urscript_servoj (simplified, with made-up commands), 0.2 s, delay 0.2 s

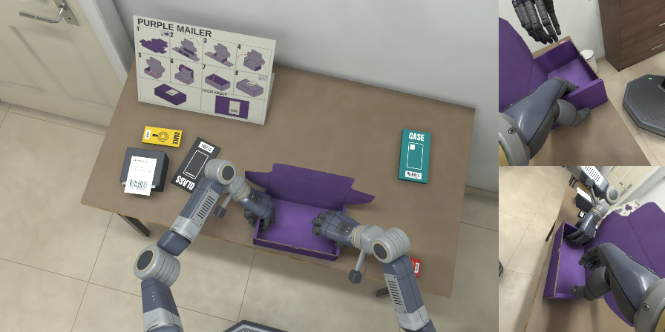R joints 37 58 -59 89 77 -82 -34, 506 -83 910, 2 5 -100, 30 95 6, 46, tips 15 16 125, 21 77 125, 4 77 125, -13 78 122, -27 80 110. L joints 25 59 -58 48 91 -94 -69, 513 115 803, -31 -7 -95, 0 100 -7, 3, tips 19 -39 123, 25 -57 125, 4 -57 124, -12 -57 120, -27 -56 109. Torso joints 520. Base. Camera 212 51 2279, 30 9 -95, 26 -97 -1
right: servoj([0.6424, 1.0164, -1.0370, 1.5552, 1.3443, -1.4226, -0.5911])
right: rq_move(132)
right: set_thumb([0.015, 0.016, 0.125])
right: set_index([0.021, 0.077, 0.125])
right: set_middle([0.004, 0.077, 0.125])
right: set_ring([-0.013, 0.078, 0.122])
right: set_little([-0.027, 0.080, 0.110])
left: servoj([0.4346, 1.0289, -1.0133, 0.8408, 1.5857, -1.6390, -1.1970])
left: rq_move(247)
left: set_thumb([0.019, -0.039, 0.123])
left: set_index([0.025, -0.057, 0.125])
left: set_middle([0.004, -0.057, 0.124])
left: set_ring([-0.012, -0.057, 0.120])
left: set_little([-0.027, -0.056, 0.109])
set_torso([0.520])
set_base([0.000, 0.000, 0.0000])

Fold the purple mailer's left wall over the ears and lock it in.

right: servoj([0.7560, 0.9815, -1.0402, 1.6762, 1.2569, -1.3959, -0.4065])
right: set_index([0.021, 0.078, 0.126])
right: set_ring([-0.012, 0.078, 0.122])
right: set_little([-0.028, 0.080, 0.110])
left: servoj([0.3957, 1.0563, -1.0005, 0.7630, 1.5911, -1.6377, -1.2299])
left: rq_move(255)
left: set_thumb([0.019, -0.071, 0.106])
left: set_index([0.020, -0.037, 0.115])
left: set_middle([0.004, -0.049, 0.120])
left: set_ring([-0.012, -0.054, 0.119])
set_base([0.000, 0.000, 0.0001])
